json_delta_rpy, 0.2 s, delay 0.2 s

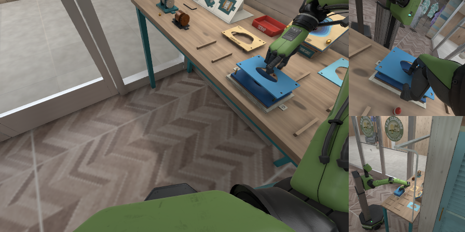R 479 -418 55, -11 -3 -99, -39 92 1, 16, tips 16 25 107, 17 67 107, 6 45 63, -10 43 55. Base. Head -8 58. Camera 118 -10 421, 53 -7 -85, -14 -99 0

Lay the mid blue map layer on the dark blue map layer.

{"arm": {"position": {"x": 0.2, "y": -0.3, "z": -0.6}, "grip": 0.01}}
